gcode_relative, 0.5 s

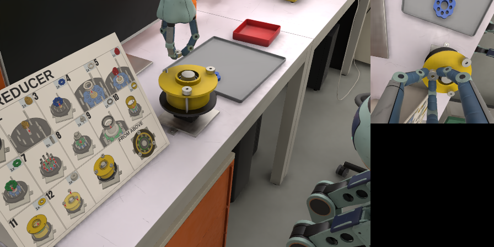R 505 153 178, 1 0 -100, -96 29 -1, 18, tips 0 -17 146, 15 9 147, -15 9 146. Base. Camera -3 918 657, 42 -67 -61, -85 -53 0

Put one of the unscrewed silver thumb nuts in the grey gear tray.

G91 G1 X-40.9 Y-58.3 Z-2.4 A0.4 B0.3 C-58.3 S3.3
M100 (thumb) 0.0 2.9 -1.5
M100 (index) -4.3 -2.6 -3.5
M100 (middle) 3.8 -2.3 -2.7
